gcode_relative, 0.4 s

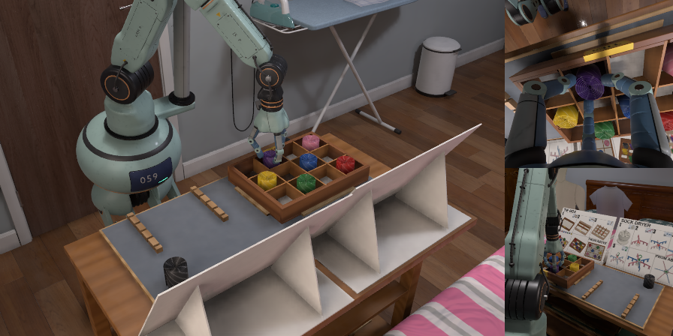R 339 239 77, 1 0 -100, 71 71 1, 43, tips 0 -30 146, 26 14 146, -25 14 145. Base. Camera 1299 -524 869, -67 48 -56, 59 80 -1

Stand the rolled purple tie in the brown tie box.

G91 G1 X0.0 Y0.0 Z0.0 A0.0 B0.0 C0.0 S53.1
M100 (thumb) 0.0 -13.3 2.1
M100 (index) 12.0 8.4 2.3
M100 (middle) -11.0 7.6 2.3
